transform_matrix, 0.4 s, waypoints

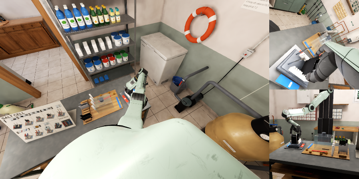R 536 -396 128, 28 -3 -96, 11 99 0, 50, tips 20 10 149, 20 104 150, 8 54 76, -13 52 68. Base. Camera 84 -49 940, 43 -39 -82, -67 -74 0
matrix: -0.955 0.111 0.275 0.536 0.106 0.994 -0.032 -0.396 -0.277 -0.001 -0.961 0.128; gripper: 0.050; thumb: 0.020 0.010 0.149; index: 0.020 0.104 0.150; middle: 0.008 0.054 0.076; ring: -0.013 0.052 0.068
base: 0.000 0.000 0.000

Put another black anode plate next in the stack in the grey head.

matrix: -0.955 0.109 0.276 0.537 0.103 0.994 -0.036 -0.396 -0.278 -0.007 -0.961 0.117; gripper: 0.051; thumb: 0.020 0.009 0.149; index: 0.020 0.105 0.150; middle: 0.008 0.054 0.075; ring: -0.013 0.051 0.068
base: 0.000 0.000 -0.001
